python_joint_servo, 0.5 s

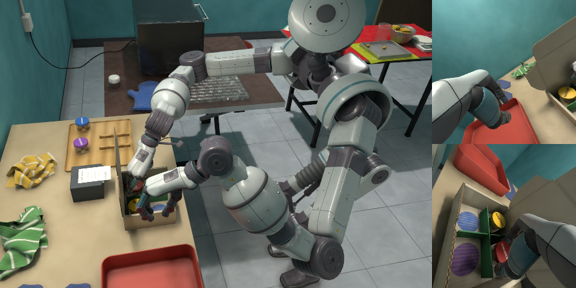R joints 108 26 -85 95 51 -58 16, 820 78 57, 25 -16 -95, 58 82 1, 36, tips 21 19 153, 21 95 155, 9 55 79. L joints 70 44 -6 114 42 -94 20, 761 392 246, 17 1 -99, -99 0 -17, 22, tips 22 -37 153, 30 -79 154, 6 -80 155. Torso joints 363. Base. Camera 803 1108 1047, -21 -76 -62, -97 22 5
right.servo_j([1.891, 0.453, -1.483, 1.654, 0.896, -1.004, 0.271])
right.gripper.move(0.036)
right.move_thumb(0.021, 0.019, 0.153)
right.move_index(0.021, 0.095, 0.155)
right.move_middle(0.009, 0.055, 0.079)
left.servo_j([1.215, 0.774, -0.103, 1.983, 0.729, -1.645, 0.354])
left.gripper.move(0.022)
left.move_thumb(0.022, -0.037, 0.153)
left.move_index(0.030, -0.079, 0.154)
left.move_middle(0.006, -0.080, 0.155)
torso.move(0.363)
base.move(0.000, 0.000, 0.000)

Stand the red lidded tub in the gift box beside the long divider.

right.servo_j([1.889, 0.454, -1.484, 1.654, 0.895, -1.002, 0.272])
right.gripper.move(0.043)
right.move_thumb(0.021, 0.014, 0.153)
right.move_index(0.021, 0.100, 0.154)
right.move_middle(0.009, 0.056, 0.079)
left.move_thumb(0.022, -0.038, 0.153)
left.move_index(0.030, -0.078, 0.155)
